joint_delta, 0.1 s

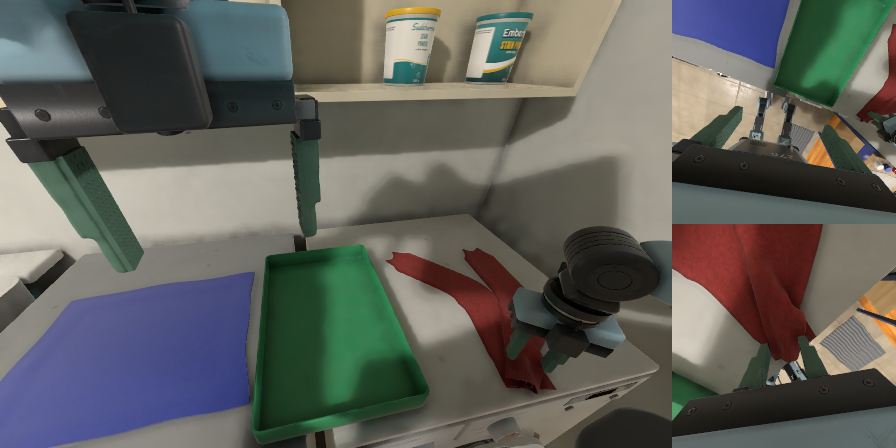R joints 79 98 -55 137 92 -83 83, 309 -406 895, -2 2 -100, -68 -73 0, 40. L joints 145 9 -66 91 -60 115 -85, 366 4 1204, 0 0 -100, 0 -100 0, 110. Torso joints 381. Base. Head -18 33. Camera 208 -28 1303, 79 -26 -55, -32 -95 0

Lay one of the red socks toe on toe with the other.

R558470493442518448438500 L497500498501498498499500 T502
